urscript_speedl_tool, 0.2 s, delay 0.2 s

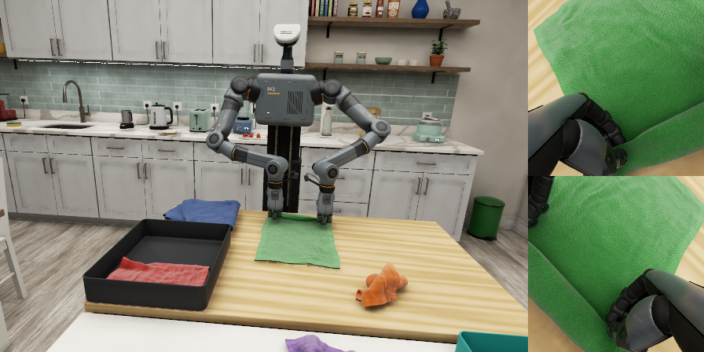R 81 572 1369, 4 82 57, -6 57 -82, 0, tips 18 45 121, 24 55 123, 6 56 124, -13 53 121. L 266 573 1334, 6 83 55, 6 -56 83, 2, tips 17 -40 122, 25 -58 124, 6 -58 124, -13 -54 121. Base. Camera 1388, 1 28 96, 100 -3 0

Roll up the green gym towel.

speedl(in_tool([0.002, 0.012, -0.008, -0.03, -0.01, 0.00]), a=5) # right
rq_move(255) # right
set_thumb([0.000, 0.000, 0.000]) # right
set_index([0.000, 0.000, 0.000]) # right
set_middle([0.000, 0.000, 0.000]) # right
set_ring([0.000, 0.000, 0.000]) # right
speedl(in_tool([0.000, -0.010, -0.004, 0.04, 0.01, 0.00]), a=5) # left
rq_move(255) # left
set_thumb([0.000, 0.000, 0.000]) # left
set_index([0.000, 0.000, 0.000]) # left
set_middle([0.000, 0.000, 0.000]) # left
set_ring([0.000, 0.000, 0.000]) # left
set_base([0.000, 0.000, 0.00])
